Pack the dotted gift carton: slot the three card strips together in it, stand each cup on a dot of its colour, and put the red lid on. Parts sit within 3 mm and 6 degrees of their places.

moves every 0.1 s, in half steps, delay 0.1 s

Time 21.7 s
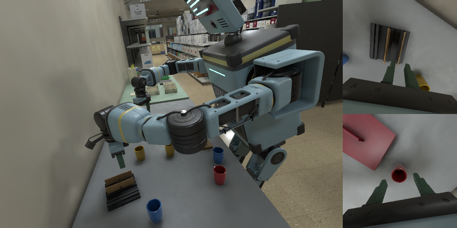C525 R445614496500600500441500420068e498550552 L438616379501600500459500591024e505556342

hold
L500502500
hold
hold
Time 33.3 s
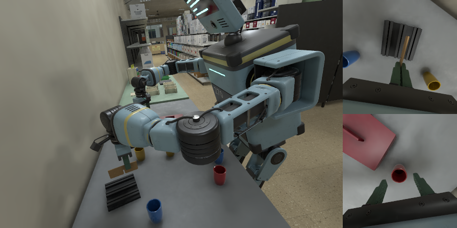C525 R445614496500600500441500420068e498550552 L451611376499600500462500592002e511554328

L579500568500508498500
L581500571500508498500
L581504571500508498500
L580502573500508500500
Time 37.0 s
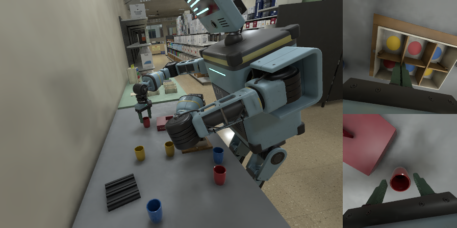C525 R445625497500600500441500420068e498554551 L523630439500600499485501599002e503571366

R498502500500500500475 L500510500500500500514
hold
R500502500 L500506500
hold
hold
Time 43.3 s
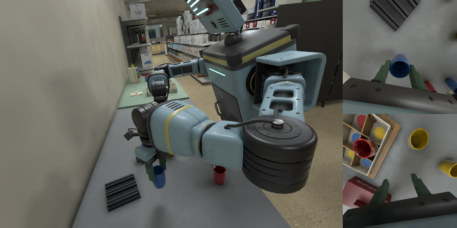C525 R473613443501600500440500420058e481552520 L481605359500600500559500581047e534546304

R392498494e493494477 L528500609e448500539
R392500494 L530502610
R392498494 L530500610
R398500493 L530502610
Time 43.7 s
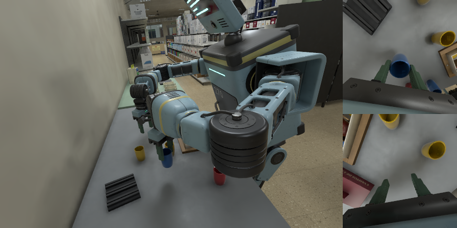C525 R453612443501600500441501420058e480551516 L486605380500600500559500581047e525546311

R406500494 L530502610
R428500495 L530502610
R454500497 L529502607e445500583
R478500497 L529500607e448498589
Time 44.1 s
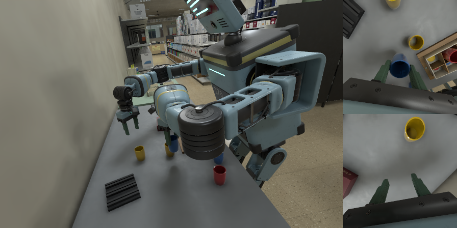C525 R434613442501600500441501420058e478551504 L493606406500600499559500581047e509548331

R494500499 L530500610
L530502610
L528500609502500500500
L531502608
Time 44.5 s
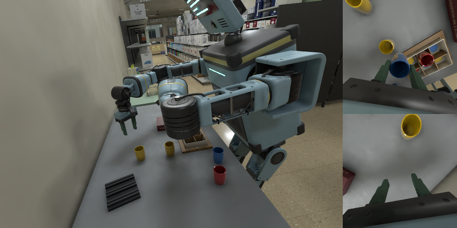C525 R433613442500600500441500420058e478551504 L500606430500600499559500581047e500549353

L531502608
L529500603
L526500595
L522500572
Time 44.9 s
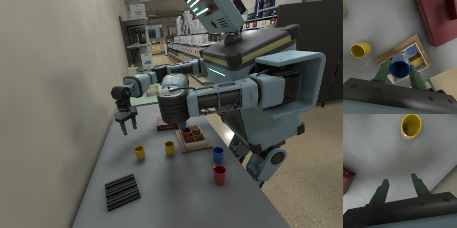C525 R433613442500600500441500420058e478551504 L506606452500600500559500581047e498550376

L513500548
L505500523
hold
hold
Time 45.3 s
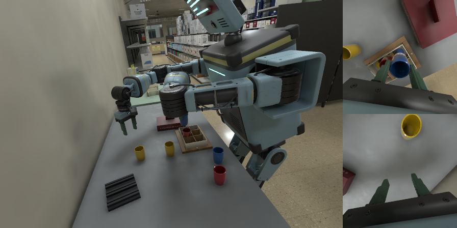C525 R433613442500600500441500420058e478551504 L508606459500600500559500581047e498550382

L500500498
L500502500
L500514500
L500530502
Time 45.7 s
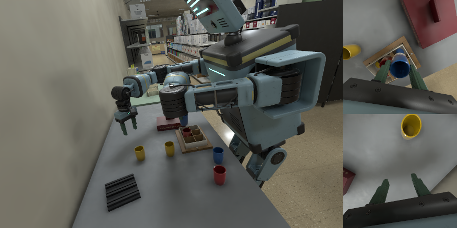C525 R433613442500600500441500420058e478551504 L508606459500600500559500581047e498550382

L498546500
L500554500
L500554500
L500546500
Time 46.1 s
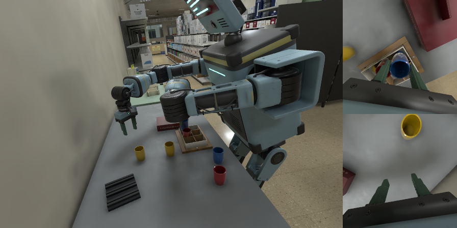C525 R433613442500600500441500420058e478551504 L508618459500600500559500581047e499557383

L500536500
L500524500
L500514500
L500508500
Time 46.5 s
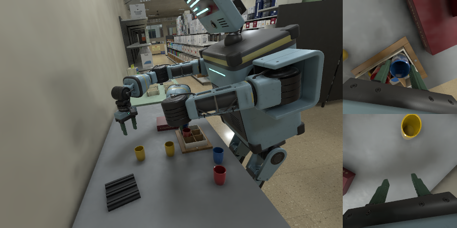C525 R433613442500600500441500420058e478551504 L508624459500600500559500581047e499560383

L500504500
hold
hold
L500504500500500500511
hold
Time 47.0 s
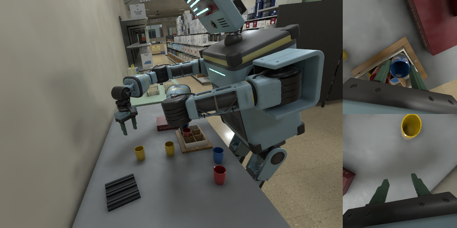C525 R433613442500600500441500420058e478551504 L508624459500600500559500581049e499560383

hold
hold
R505500491500500500510 L500490500
R514502474 L500472500
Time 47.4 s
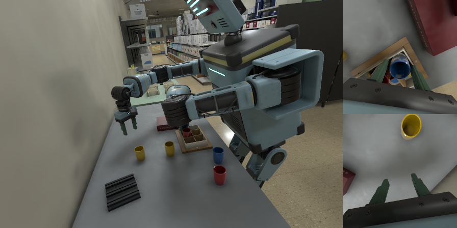C525 R434613441500600500441500420064e478551504 L508624459500600500559500581058e499560383

R528504450 L499454490
R541506425 L502442476
R550506410 L501452454
R550506408 L500474429
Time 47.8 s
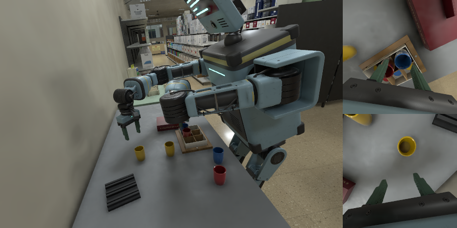C525 R440613429500600500441500419068e478551497 L508614456500600500559500580058e498555380

R542506421 L501492409
R531504444 L501498399
R517502468 L501500395e514488393
R508502487 L501500395e522486394
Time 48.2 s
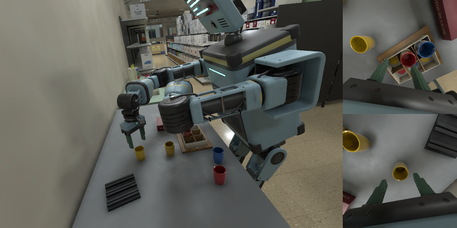C525 R448614414500600500441500420068e479552485 L508612436500600500559500581058e499553362

L501500395
L501502395
L502502393
L502500393
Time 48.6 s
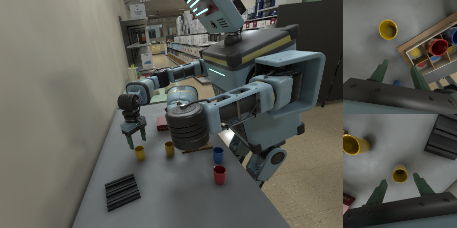C525 R449615413500600500441500420068e479553484 L509613410500600500559500581058e508551333

L500500393
L499500395e575484406
L501500395e582482413
L501500395e591486420
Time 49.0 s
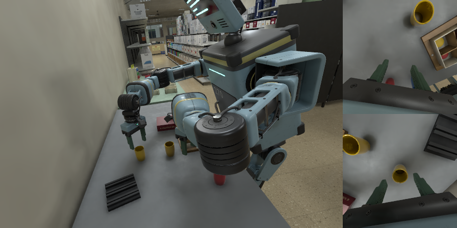C525 R449615413500600500441500420068e479553484 L509612390500600501559500581058e520549317

L501500399
L500500405
L502502419498500500500
L501500441
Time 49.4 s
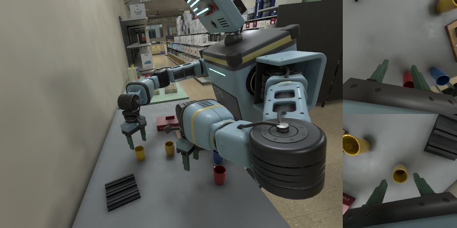C525 R449615413500600500441500420068e480553484 L509612367500600501559499581058e544547299

L501500468
L500500488
hold
hold
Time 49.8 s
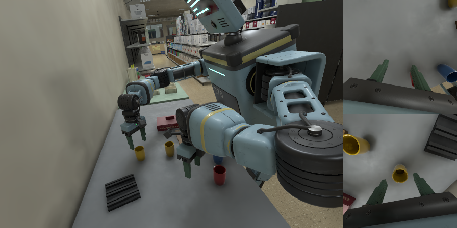C525 R449615413500600500441500420068e480553484 L509612363500600500559500581058e548547297

hold
R498512502
R497524504
R498538502
R496542501
